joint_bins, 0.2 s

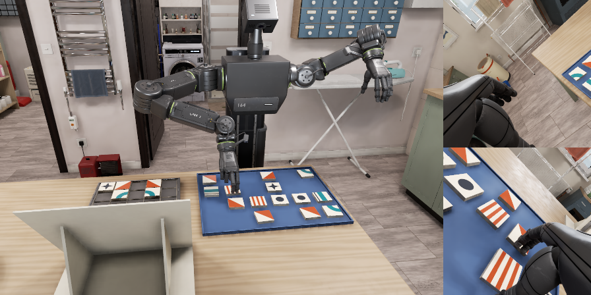R joints 90 51 -112 127 38 -68 89, 466 -151 897, 0 0 -100, 100 4 0, 67, tips 13 -1 105, 20 79 106, 5 79 105, -8 34 55, -18 33 50. L joints 9 112 17 124 100 -70 41, 417 324 1187, 0 0 -100, -100 -1 0, 81, tips 13 10 103, 18 -89 104, 3 -90 105, -11 -90 102, -24 -88 86. Torso joints 718. Base. Camera 1355 -296 1475, -89 11 -44, 12 99 0

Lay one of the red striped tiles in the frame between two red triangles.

121 127 126 123 120 132 130 164 128 136 128 128 119 128 128 119 128 128 128 128 128 128 128 128 128 128 128 128 128 128 255 128 128 128 128 128 128 128 128 128 128 128 128 128 128 128 128 128 128 128
